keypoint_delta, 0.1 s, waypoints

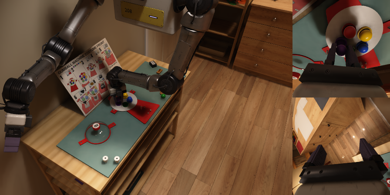R -440 627 444, -22 78 -59, -49 44 76, 94. L -163 937 973, 0 100 0, 92 0 39, 29. Base. Camera 999, 0 69 72, 100 0 0

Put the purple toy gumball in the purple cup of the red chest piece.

R499500500501499500502500500 L500518499496499499504499503 B500499500
